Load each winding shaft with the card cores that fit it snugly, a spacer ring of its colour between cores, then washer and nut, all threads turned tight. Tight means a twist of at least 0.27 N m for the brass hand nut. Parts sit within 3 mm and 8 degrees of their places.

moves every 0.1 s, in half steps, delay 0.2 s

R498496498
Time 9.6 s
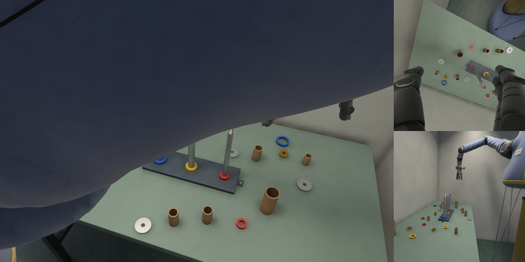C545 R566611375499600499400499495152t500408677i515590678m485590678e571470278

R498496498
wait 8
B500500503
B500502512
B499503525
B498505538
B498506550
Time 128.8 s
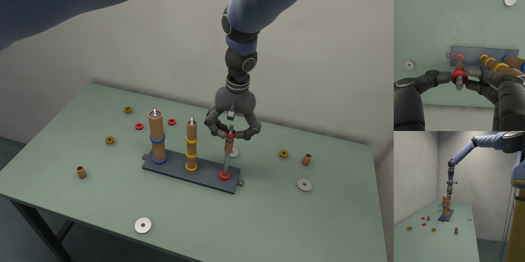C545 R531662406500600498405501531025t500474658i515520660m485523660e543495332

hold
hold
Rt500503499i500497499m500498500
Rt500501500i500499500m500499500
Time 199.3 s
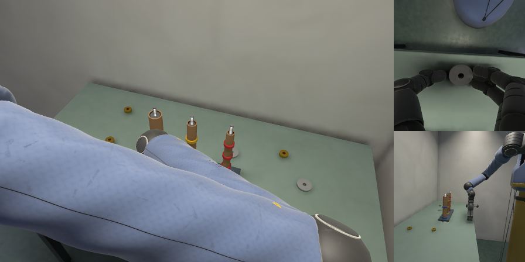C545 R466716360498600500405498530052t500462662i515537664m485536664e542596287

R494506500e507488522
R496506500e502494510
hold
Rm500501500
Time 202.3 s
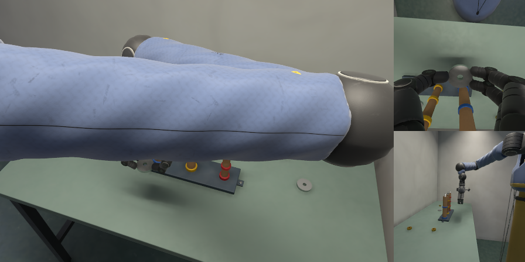C545 R468672388498600500405498530040t500468659i515530660m485532660e551563321

R507420578e495432562
R508430586e491434566
R508448596
R508468598e483468571
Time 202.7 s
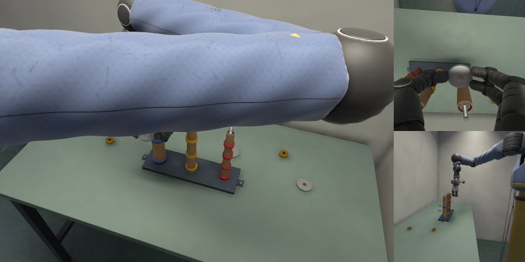C545 R470655403498600500405499531040t500468659i515530660m485532660e550553332

R510488582
R507498558
R501502526
R500498506
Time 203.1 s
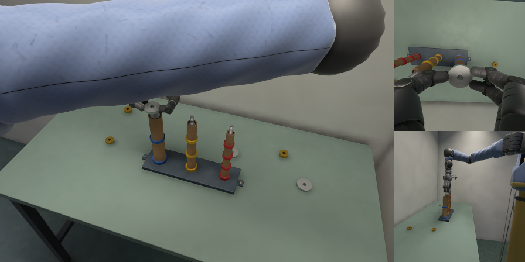C545 R472648422498600499405499531040t500468659i515530660m485532660e547545346

hold
hold
hold
Re496468508
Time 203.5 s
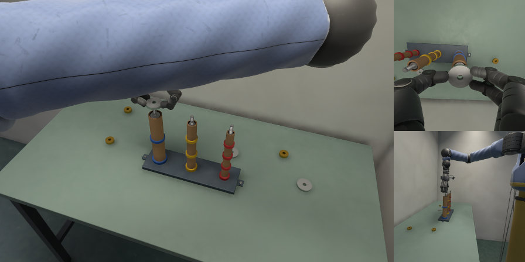C545 R473648426499600499405499531040t500468659i515530660m485532660e546545348

Re496468508
hold
R498500498e496484504
R498508498e498480504
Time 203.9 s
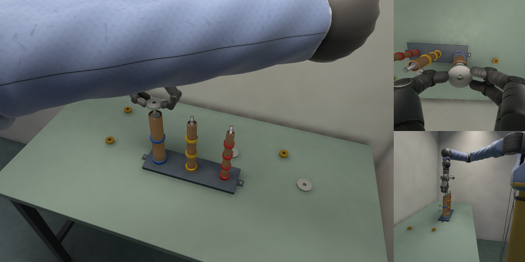C545 R473648426499600499405499531040t500468659i515530660m485532660e546542349

R498516496e496478506
R498518498e496482508
R498522498e495482512
R498522500502500500500e493478514
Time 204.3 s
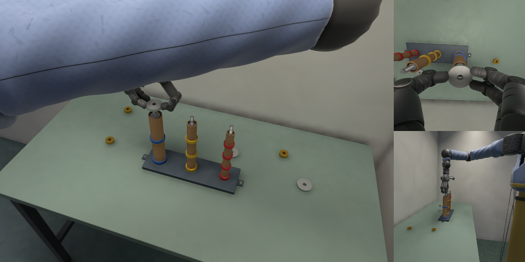C545 R473650425499600499405499531040t500468659i515530660m485532660e546538350

R498526498e493482514
R498522498e494482510
R500516500e494486510
hold
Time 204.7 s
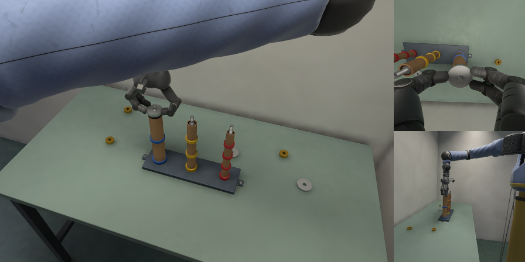C545 R472656425499600500405499531040t500468659i515530660m485532660e544534352

Rt500504498m500498500
R498500498
hold
Rt500502500i500499500m500499500
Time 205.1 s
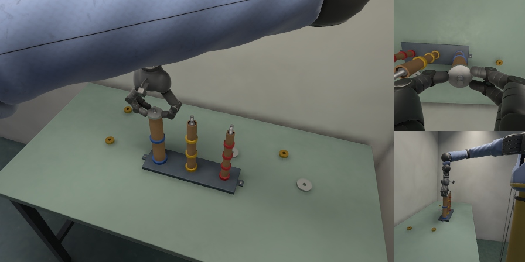C545 R473658425499600500405499531040t500468659i515530660m485532660e544532353

R498496500t500500501i500499500m500499500
Rt500498500i500502500m500501500
Rt500497500i500503500m500503501
Rt500496501i500505500m500505503
R498496498t500496502i500506503m500505505
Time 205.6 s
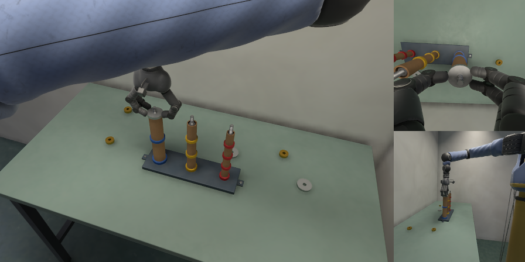C545 R473658425499600500405499531043t500466659i515530660m485532660e544532353

R498484498m500503503
R500462498t500499501i500503503m500501501e496470500
R512442499e498458490
R534430503e505464470
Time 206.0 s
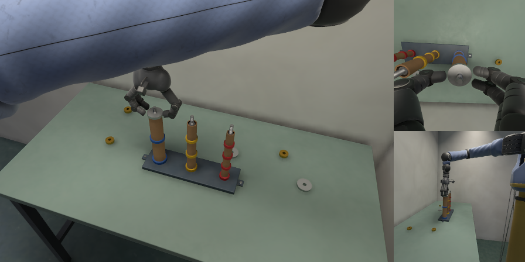C545 R472656426499600500405499531052t500462661i515536663m485537664e544532353

R562446507e512480453
R589480512e512484453
R601516514e509492466
R601540516e505500480
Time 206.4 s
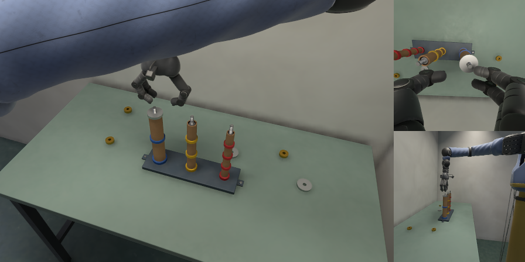C545 R482645427499600500405499531052t500463661i515537664m485537664e545525346

R593552516e504506490
R591558514e502510498
R587562512e500514506
R587564510
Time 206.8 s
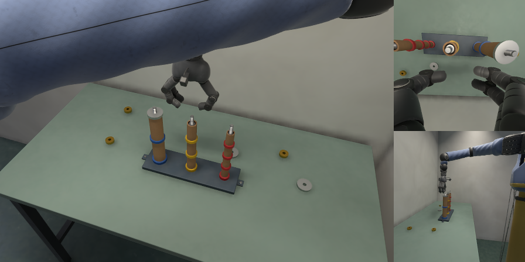C545 R502654430498600499405498531052t500463661i515537664m485537664e547524341

R585566512
R585564512502498500500
R581568512e495528528
R577574511e493532534
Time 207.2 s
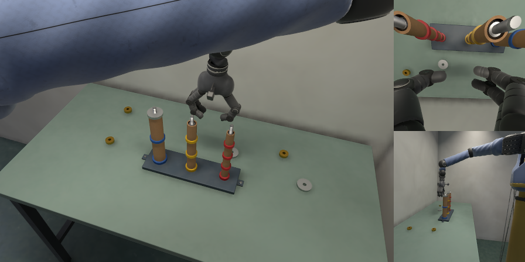C545 R521668433498600499405498531052t500463661i515537664m485537664e547526341

R569580511e492536540
R556588508e488538549
R538596504e486544553
R518600501e483550559
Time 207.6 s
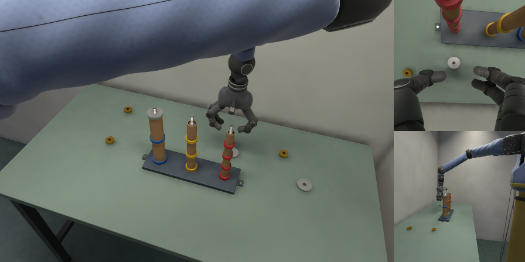C545 R537685436497600500405498530052t500463661i515537664m485537664e546531346

R504590502e482548555
R498570500
R496542498
hold
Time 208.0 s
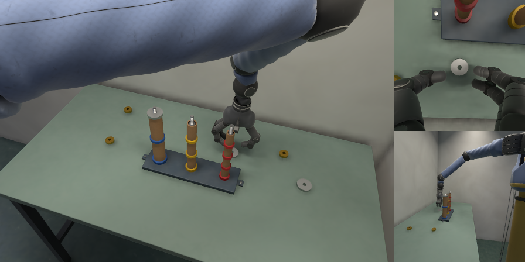C545 R541705436498600500405498530052t500463661i515537664m485537664e543539356

hold
R498496496
hold
hold
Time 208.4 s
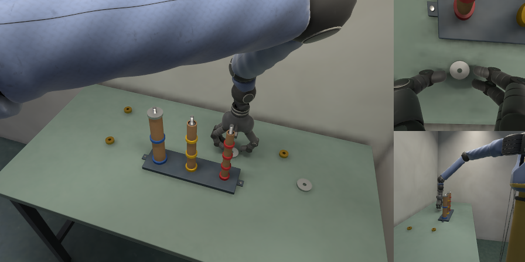C545 R541708436498600500405498530052t500463661i515537664m485537664e542541359

hold
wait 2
R498512500
R498526500
R498532502
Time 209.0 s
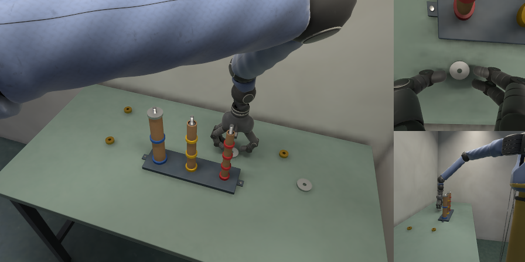C545 R541709436498600500405498530052t500463661i515537664m485537664e542541359

R500526500
R500522498
R498518498
R498510498
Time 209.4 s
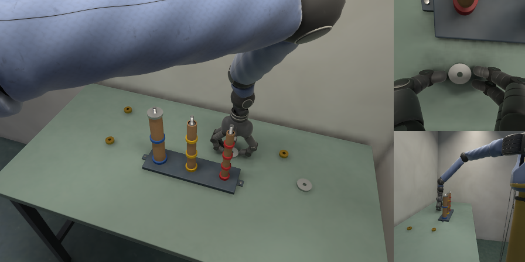C545 R541715437498600500405498530052t500463661i515537664m485537664e541544363

hold
R500504498
hold
Rt500505498i500496497m500496497
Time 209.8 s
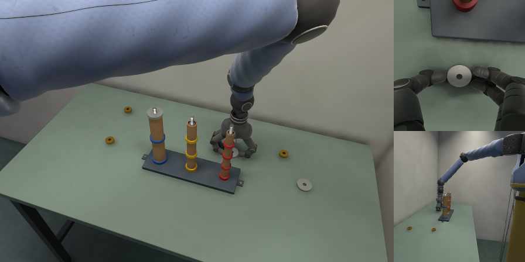C545 R540717437498600501405498530051t500463661i515536663m485536663e540545365

R500506498t500506498i500495497m500495497
R500508498
Rt500502500i500496499m500496499
Rt500496502i500495500m500500501
hold
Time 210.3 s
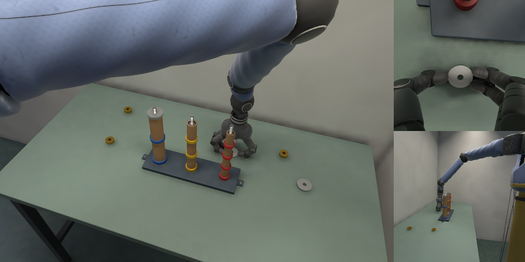C545 R541718437498600500405498530043t500467658i515533660m485533660e540545365

Rt500502500i500501500
R500502496t500505500i500501500m500499500
Rt500506499i500499499m500498499
Rm500497499
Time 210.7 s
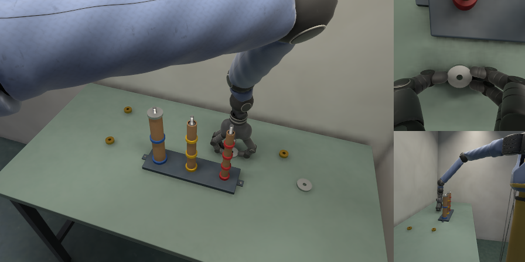C545 R540718437498600500405498530042t500466658i515530660m485532660e539545365

R498498498
R498480498
R498454498e507490482
R500422496
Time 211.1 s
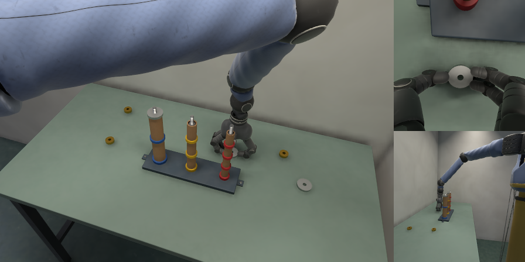C545 R541718437498600500405498530041t500468658i515531659m485532659e540545365

R498400496e516468459
R498390496e514466459
R496390498e512466461
R492392496e510464462
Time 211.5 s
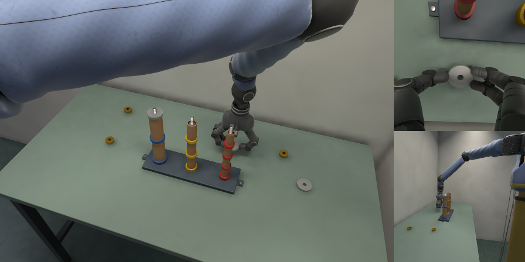C545 R541704437499600501405498530041t500469658i515531659m485532660e543539356

R486390495e508460464
R475394489e507464466
R469394483e505466468
R463396480e503466470
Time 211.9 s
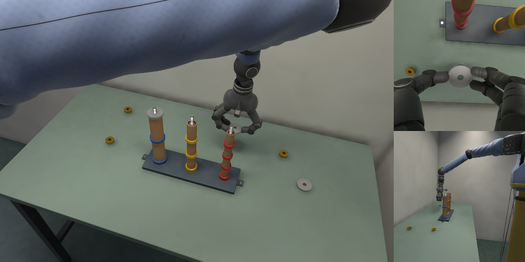C545 R539682436498600501405498530041t500469658i515531659m485532660e546530345

R457400478498500500500e503470470
R447408474e503472470
R437418469e501476474
R422436461498500500500e501482478
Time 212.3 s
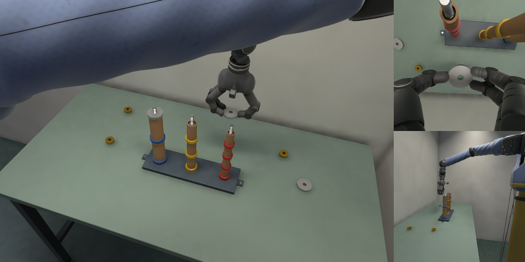C545 R533661432499600501405499530041t500469658i515531659m485532660e548522335

R412454454e501488482
R406476452e502500492
R410494454e502506498
R424504461e500508506
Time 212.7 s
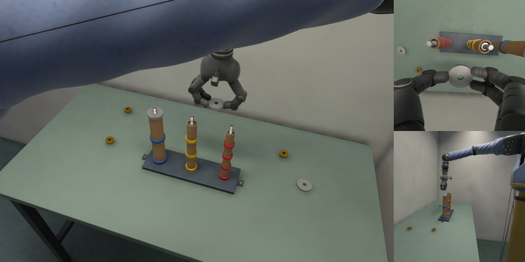C545 R518648425499600501405499530041t500469658i515531659m485532660e548517328

R445506472498500500500e500508510
R469504485
hold
R498498498
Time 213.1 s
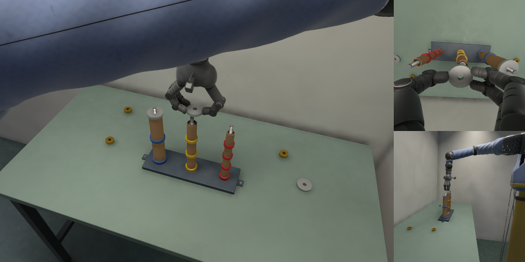C545 R503647417500600500405500530041t500469658i515531659m485532660e548517327

hold
R498498498
R498506498500500502500
R498514496
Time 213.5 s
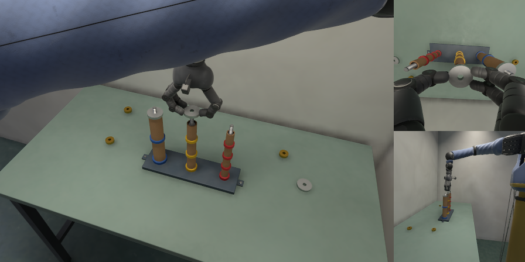C545 R502648416499600500405500530041t500469658i515531659m485532660e548518327

R500520496
R498522498
R498524500502500500500
R498524500
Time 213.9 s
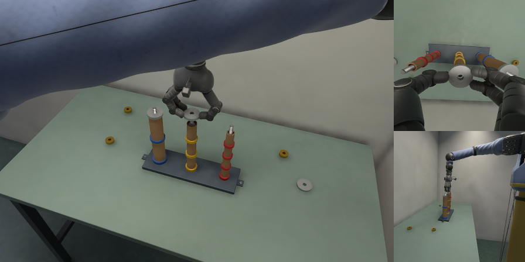C545 R502651415498600500405499530041t500469658i515531659m485532660e548518328

R498524498
R496522500
R498514500e500516510
hold
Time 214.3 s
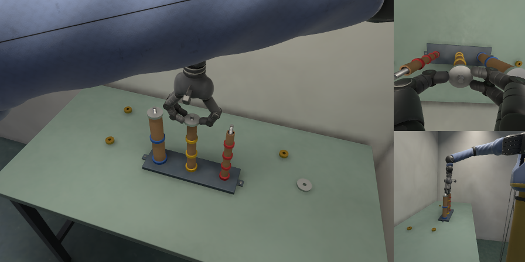C545 R502657416498600500405498530041t500469658i515531659m485532660e548520329

hold
hold
Rt500503499i500498500m500498500
R496496500t500501500i500499500m500499500
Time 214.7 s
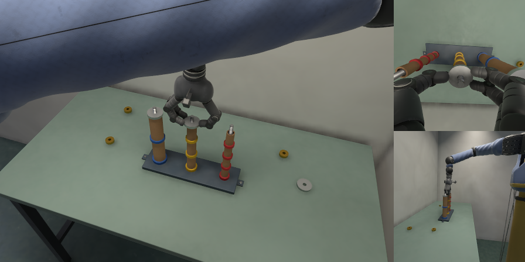C545 R502658416498600500405498530041t500469658i515531659m485532659e549521329

Rt500499500i500501500m500501500
Rt500498500i500502500m500502501
Rt500497500i500504501m500504503
R498492498t500496501i500504503m500504505
R498472498t500497503
R502450498t500497502i500502503m500500501
R526432495i500501502e501478470
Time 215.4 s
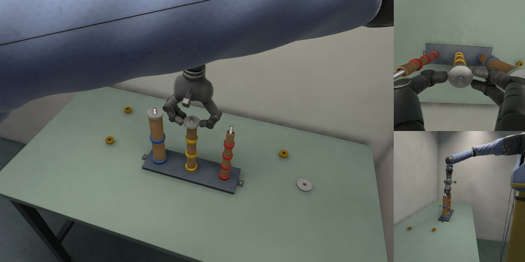C545 R502658416498600500405498530047t500465658i515534661m485536662e549521329

R554426490i500501501m500499499e502474454
R581438484e502474446
R599456482t500499501e500476448
R609474481t500499502e498482456
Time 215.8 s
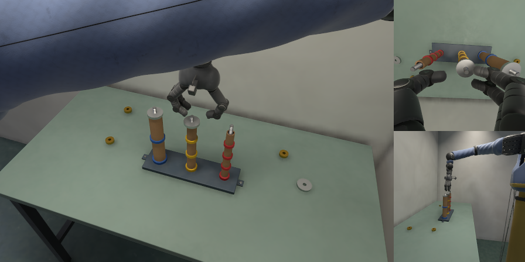C545 R507646415498600501405498530051t500463661i515536664m485536664e549516322

R611484483m500501500e499486466
R611500483e499494478
R607516481e501504486
R599536484
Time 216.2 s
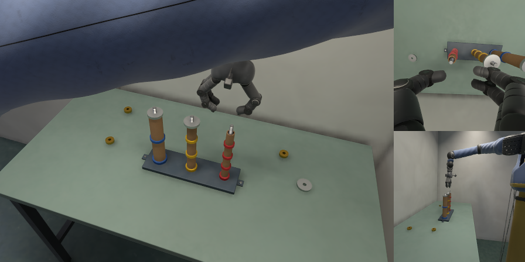C545 R529640411498600501405498530053t500462662i515537664m485536663e548511311

R593552486
R587568486
R579576487e509546524
R573582487500500498500
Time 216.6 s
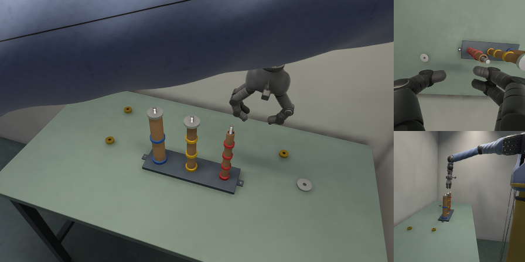C545 R551647408497600500405497530053t500462662i515537664m485537663e549513308

R570584489
R571584487
R570584489
R571584487e506566538
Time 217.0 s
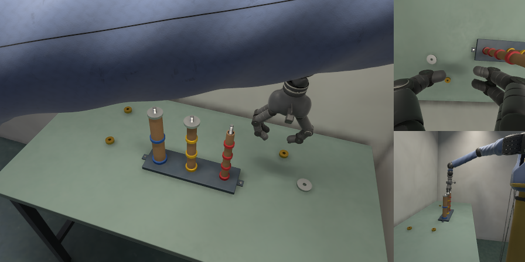C545 R568664405497600500405497530053t500462662i515537664m485537663e550521311

R572584489
R570584489
R568584489
R564586489
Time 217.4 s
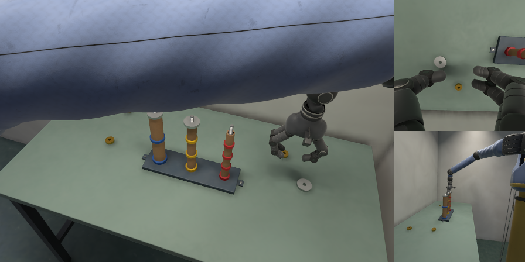C545 R584682402497600500405497530053t500462662i515537664m485537663e552532317

R558586489
R540572494
R520554497
R506528498
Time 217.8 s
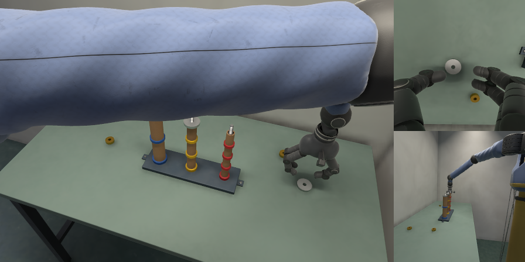C545 R598701400497600500405497530053t500462662i515537664m485537663e551545326

hold
hold
hold
R496512502
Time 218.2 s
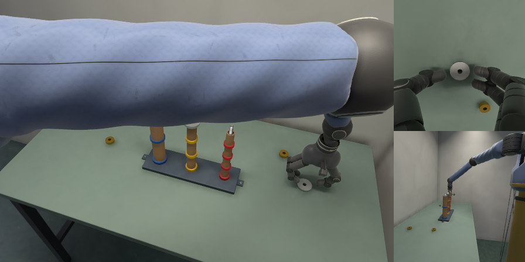C545 R602708400498600500405498530053t500462662i515537664m485537663e551551329

R496528504
R496532504e493548526
R496526500e495546520
R498522498e495544518
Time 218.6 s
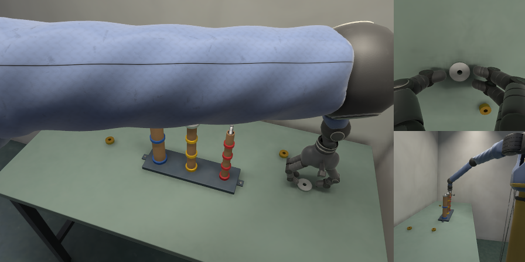C545 R602711400498600500405498530053t500462662i515537664m485537663e550553330

R496518496e495542514
R496510498e495532514
Re495526514
hold
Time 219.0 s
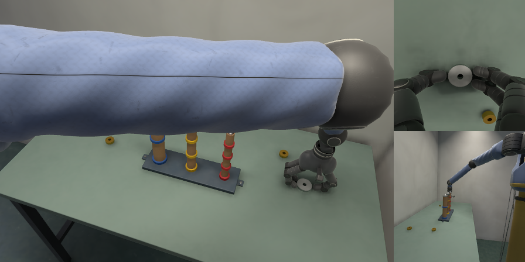C545 R602716400498600500405498530053t500462661i515537664m485537663e550559330

hold
R496508500t500505498i500495497m500494497
Re496532510
R494508500t500505498
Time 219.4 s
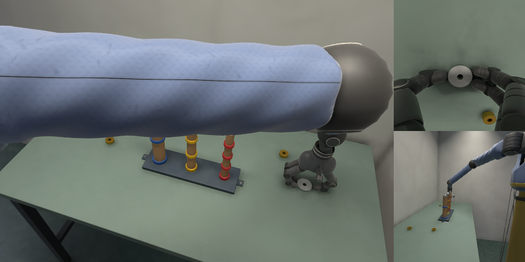C545 R602716400499600500405499530052t500462661i515537663m485537663e550560330

Ri500497499m500497499
Rt500496502i500495500m500499500
Rt500497502i500500501
Rt500499502i500499500m500499500
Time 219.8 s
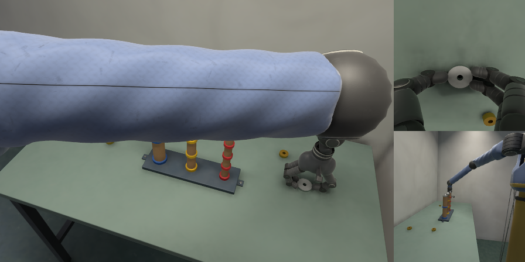C545 R602717400499600500405499530043t500466658i515532660m485532660e550562329

R498502498t500502501m500498499
Ri500499499
R496498498t500504499i500496499m500495499
R494480500
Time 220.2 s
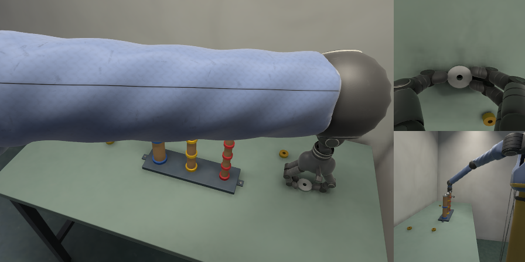C545 R602717400499600500405499530043t500466658i515531660m485531660e550562329

R488456501
R474426501
R456408502t500504498
R444402502e507442472
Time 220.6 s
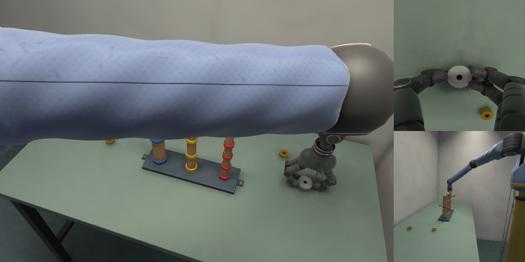C545 R601712401499600500405499530041t500466659i515530660m485530660e550558328

R438404505
R436408505
R434410507e499456482
R432410507e499458480
